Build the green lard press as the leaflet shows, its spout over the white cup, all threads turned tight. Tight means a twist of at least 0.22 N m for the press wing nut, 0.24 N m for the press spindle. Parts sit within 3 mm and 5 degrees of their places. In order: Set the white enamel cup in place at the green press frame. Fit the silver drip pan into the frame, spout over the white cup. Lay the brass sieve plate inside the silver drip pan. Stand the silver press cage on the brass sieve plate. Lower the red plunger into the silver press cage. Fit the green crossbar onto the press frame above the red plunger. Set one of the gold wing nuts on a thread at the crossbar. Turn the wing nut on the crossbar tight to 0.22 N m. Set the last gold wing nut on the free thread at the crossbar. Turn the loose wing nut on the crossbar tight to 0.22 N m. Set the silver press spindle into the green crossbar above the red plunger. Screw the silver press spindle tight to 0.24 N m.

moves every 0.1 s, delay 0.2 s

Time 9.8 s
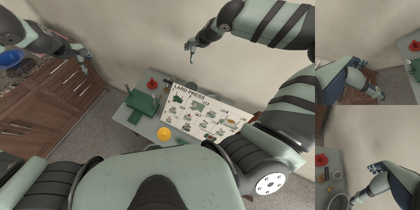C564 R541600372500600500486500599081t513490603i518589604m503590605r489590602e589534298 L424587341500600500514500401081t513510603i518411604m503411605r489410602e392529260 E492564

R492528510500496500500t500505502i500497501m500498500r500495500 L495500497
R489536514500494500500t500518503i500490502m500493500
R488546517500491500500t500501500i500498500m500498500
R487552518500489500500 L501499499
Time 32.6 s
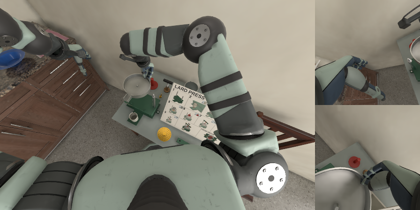C564 R482623355486596474544529585000t513534604i518543605m503542605r490536601e525541309 L423587340500600500514500401081t513510603i518411604m503411605r489410602e391529259 E492564

R502501499
hold
hold
hold
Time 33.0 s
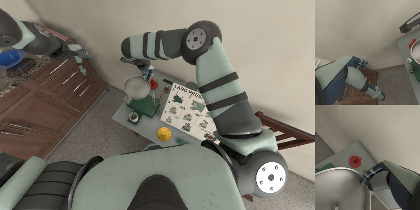C564 R481626355486596474544529585000t513534604i518543605m504542605r490536601e525543310 L423587340500600500514500401081t513510603i518411604m503411605r489410602e391529259 E492564

hold
hold
R502499498
R503499498
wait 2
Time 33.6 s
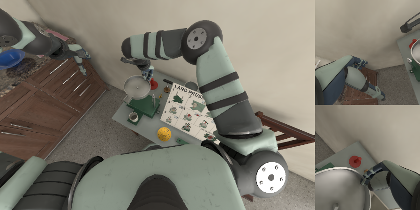C564 R482626355486596474544529585000t513534604i518543605m504542605r490536602e525543310 L423587340500600500514500401081t513510603i518411604m503411605r489410602e391529259 E492564

hold
R501501499499500498500
R501505499499499496500
R502513500499498495500
R502521500499498495500
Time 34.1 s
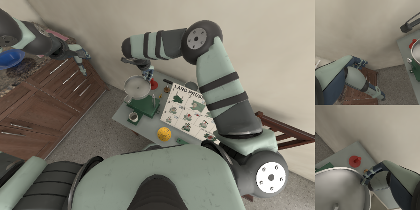C564 R482626355487596474544529585000t513534604i518543605m504542605r490536602e524543310 L423587340500600500514500401081t513510603i518411604m503411605r489410602e391529259 E492564

R502529500499498497500m501486491r499500500
R502535499499499499500
R503538499
R502536499
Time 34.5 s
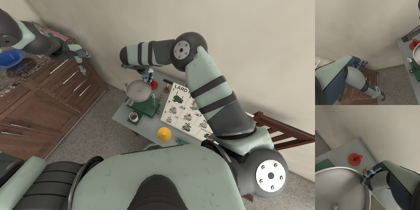C564 R482636356495596472544527586000t513534604i518543605m504542605r490536602e519549310 L423587340500600500514500401081t513510603i518411604m503411605r489410602e391529259 E492564

R501532498
R501525498r502496498
R501517499
R502510499
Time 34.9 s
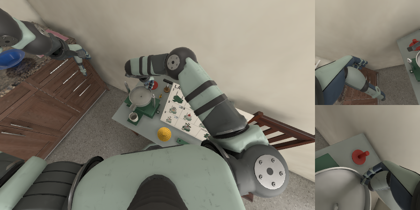C564 R482652355496596472544527586000t513534604i518543605m503542605r489536602e516560311 L423587340500600500514500401081t513510603i518411604m503411605r489410602e391529259 E492564

R502505499
Rt504536476r500499499
hold
hold
